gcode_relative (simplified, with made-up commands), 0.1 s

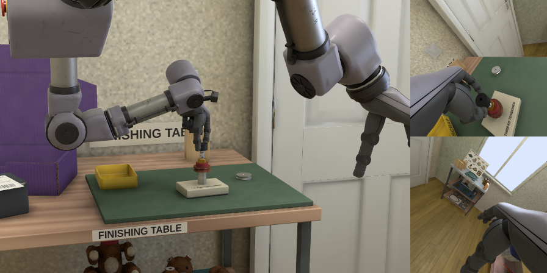R 486 -386 270, 0 0 -100, 100 0 0, 96, tips 15 -12 123, 26 105 124, 5 106 125, -16 106 122, -40 102 103. L 391 396 150, 2 2 -100, -52 -85 -2, 14, tips 14 -26 124, 22 -64 125, 5 -45 63, -12 -43 56, -28 -40 51. Base. Camera -78 -1260 524, 27 94 -20, 96 -28 0

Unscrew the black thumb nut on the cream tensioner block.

T2 G91 G1 X-0.4 Y-0.3 Z0.1 A0.0 B0.0 C10.5 S0.0
